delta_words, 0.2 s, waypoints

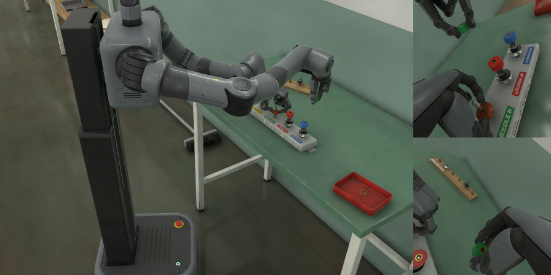R 396 789 1352, -1 100 0, 45 0 89, 19, tips 17 27 124, 25 62 125, 6 62 125, -14 43 56. L 271 894 1424, 0 100 -8, -99 1 12, 15, tips 18 -24 108, 26 -66 110, 6 -45 65, -13 -42 58. Base. Camera 946, -1 58 81, 100 1 0

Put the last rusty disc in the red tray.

R left 1 tipaway 0 close 15t501514496i499490497m500497499r500500500 L up 25 close 15t500498499i499505497m500500500r500500500 B500500500
